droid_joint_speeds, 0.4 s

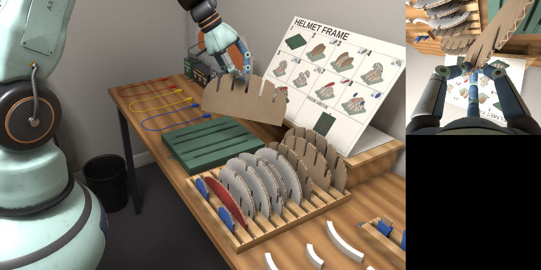R joints -25 19 105 -47 45 6, 523 111 246, 40 -34 -85, 62 78 -2, 1, tips 0 -11 146, 4 4 145, -6 4 145. Torso joints 291. Base. Camera 34 -594 587, 39 75 -53, 88 -47 -1

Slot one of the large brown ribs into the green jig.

[-0.24, 0.00, 0.37, -0.44, -0.56, -0.10, 0.80, 0.000, 0.000, 0.000, 0.000, 0.000, 0.000, 0.000, 0.000, 0.000, 0.000, 0.000, 0.000, 0.000]
